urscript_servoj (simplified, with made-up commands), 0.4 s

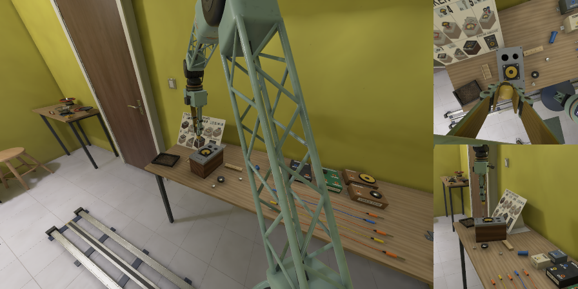R joints 3 32 85 0 63 72, 849 -41 315, 0 0 -100, -96 -26 0, 30. Torso joints 31. Base. Head -24 32. Camera 62 174 722, 77 -34 -54, -40 -92 0
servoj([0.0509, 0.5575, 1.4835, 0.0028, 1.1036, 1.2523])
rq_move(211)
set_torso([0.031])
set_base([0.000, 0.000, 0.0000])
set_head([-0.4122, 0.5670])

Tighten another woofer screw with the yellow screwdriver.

servoj([0.0485, 0.5621, 1.4755, 0.0003, 1.1096, 0.6113])
rq_move(223)
set_base([0.000, 0.000, 0.0003])
